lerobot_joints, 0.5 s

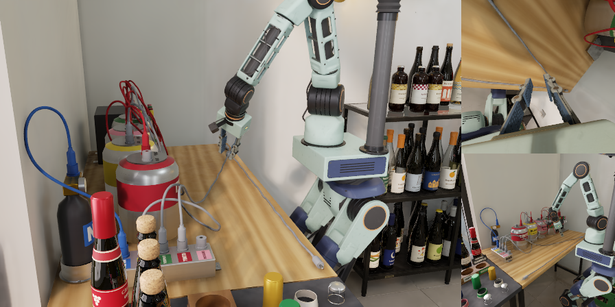R joints -53 19 -41 135 -32 44 -4, 348 -70 124, -1 -57 -82, 68 -60 42, 31. Torso joints 325. Base. Camera 671 1325 551, -22 -93 -29, -97 23 0
{"j1.pos": -52.8, "j2.pos": 19.3, "j3.pos": -40.7, "j4.pos": 134.7, "j5.pos": -31.9, "j6.pos": 43.9, "j7.pos": -4.2, "grip.pos": 22, "t1.pos": 325.0, "forward.pos": 0.0, "left.pos": 0.0, "turn_left.pos": 0.0}

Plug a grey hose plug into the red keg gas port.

{"j1.pos": -33.9, "j2.pos": 28.8, "j3.pos": -45.2, "j4.pos": 135.2, "j5.pos": -41.2, "j6.pos": 35.3, "j7.pos": -31.0, "grip.pos": 22, "t1.pos": 324.9, "forward.pos": -0.1, "left.pos": 0.1, "turn_left.pos": 0.0}
